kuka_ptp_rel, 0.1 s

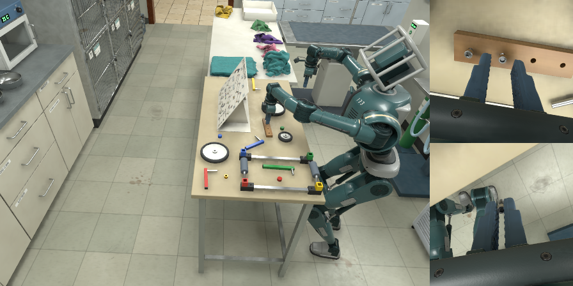R joints 93 70 -73 121 -79 106 54, 361 -299 995, 0 0 -100, -2 -100 0, 8. L joints 95 -2 -106 59 -77 79 -106, 527 -46 866, 0 -1 -100, -26 97 -1, 25. Torso joints 328. Base. Camera 450 1370 1882, 20 -73 -66, -96 -29 4

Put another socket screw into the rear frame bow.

R: GRIP(0.0)
L: PTP_REL {A1 -0.30, A2 -0.08, A3 -0.15, A4 -0.15, A5 -0.15, A6 -0.25, A7 -0.04}
